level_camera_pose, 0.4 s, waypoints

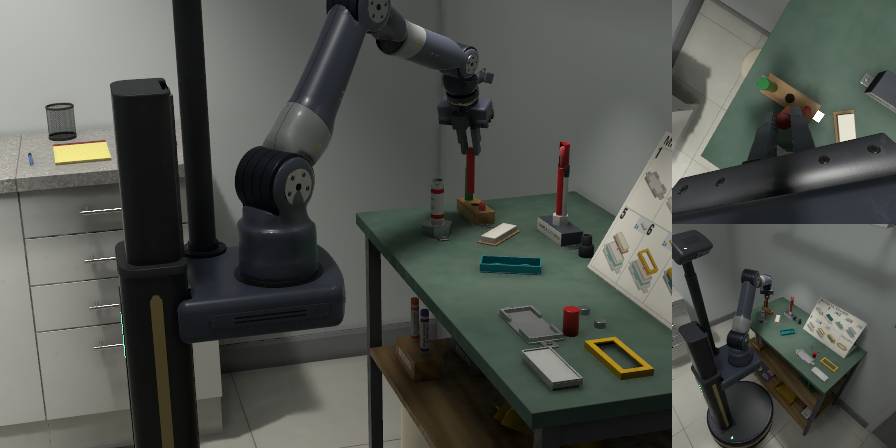R 282 593 2287, 17 93 32, 89 0 -46, 18. Base. Camera 758, -1 32 95, 100 2 0
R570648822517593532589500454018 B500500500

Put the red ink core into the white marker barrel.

R550630799521593529581500442012
